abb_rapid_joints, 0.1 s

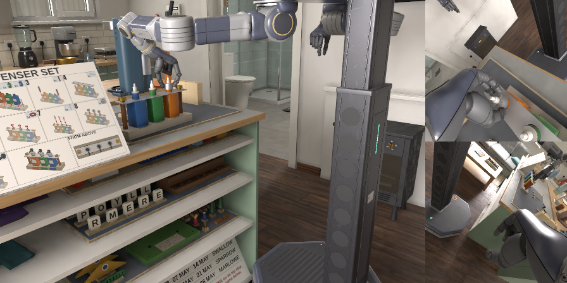R joints 101 88 -74 88 126 -112 -93, 270 -439 1094, 0 0 -100, -4 100 0, 18, tips 15 24 124, 15 70 126, 7 43 74, -10 40 66, -21 39 59. L joints 61 88 -84 66 122 -101 -98, 458 331 1038, 0 0 -100, 30 95 0, 27, tips 14 -25 124, 24 -67 125, 6 -67 125, -10 -43 56, -22 -42 51. Torso joints 615. Base. Camera -574 1143 1247, 67 -67 -32, -71 -70 -3
T_ROB_R: MoveAbsJ [101.3,87.7,-73.9,87.9,125.8,-112.5,-93.1], vmax, fine, tool0;
T_ROB_R: g_MoveTo 18.1;
T_ROB_R: Set_thumb [15.0,23.9,124.0];
T_ROB_R: Set_index [14.9,70.5,125.6];
T_ROB_R: Set_middle [6.5,43.4,74.5];
T_ROB_R: Set_ring [-9.7,39.9,66.0];
T_ROB_R: Set_little [-21.1,39.4,59.4];
T_ROB_L: MoveAbsJ [61.0,87.6,-84.1,66.4,122.3,-101.1,-97.5], vmax, fine, tool0;
T_ROB_L: g_MoveTo 26.9;
T_ROB_L: Set_thumb [14.2,-25.2,123.8];
T_ROB_L: Set_index [24.5,-67.1,124.5];
T_ROB_L: Set_middle [6.1,-67.2,125.3];
T_ROB_L: Set_ring [-10.4,-43.1,55.9];
T_ROB_L: Set_little [-22.1,-42.3,50.9];
Set_torso [615.5];
Set_base [0.0,0.0,0.0];

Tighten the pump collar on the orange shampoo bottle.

T_ROB_R: MoveAbsJ [101.2,88.0,-73.7,87.8,126.1,-112.7,-93.0], vmax, fine, tool0;
T_ROB_R: g_MoveTo 18.0;
T_ROB_R: Set_index [14.9,70.9,126.0];
T_ROB_R: Set_middle [6.5,43.4,74.6];
T_ROB_R: Set_ring [-9.8,39.9,65.9];
T_ROB_R: Set_little [-20.9,39.4,59.4];
T_ROB_L: MoveAbsJ [70.2,87.6,-84.2,77.0,122.2,-86.6,-77.3], vmax, fine, tool0;
T_ROB_L: g_MoveTo 31.7;
T_ROB_L: Set_thumb [15.2,-22.2,123.8];
T_ROB_L: Set_index [24.5,-71.1,124.5];
T_ROB_L: Set_middle [6.1,-70.2,125.3];
T_ROB_L: Set_ring [-10.5,-43.4,55.8];
T_ROB_L: Set_little [-21.3,-41.5,51.5];
Set_torso [612.3];
Set_base [-0.1,0.0,0.0];
